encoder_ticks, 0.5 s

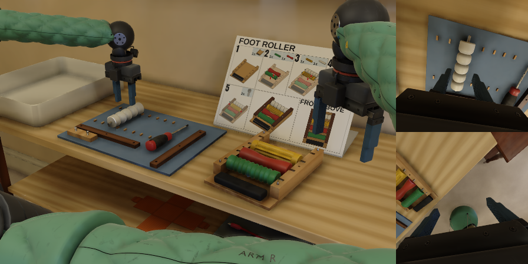R joints 133 78 -114 116 -75 102 -114, 603 -497 249, 1 0 -100, -48 -88 -1, 110. L joints 106 45 -108 95 100 -82 49, 836 256 83, 0 0 -100, 3 -100 0, 49. Torso joints 464. Base. Camera -125 -674 611, 75 50 -44, 56 -83 0
3566,2935,749,3366,1199,3209,751,110,3252,2559,823,3127,3188,1110,2606,49,464,0,0,2048

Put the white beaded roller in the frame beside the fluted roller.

3566,2936,749,3367,1199,3209,751,110,3218,2558,810,3129,3162,1145,2606,54,464,0,0,2048
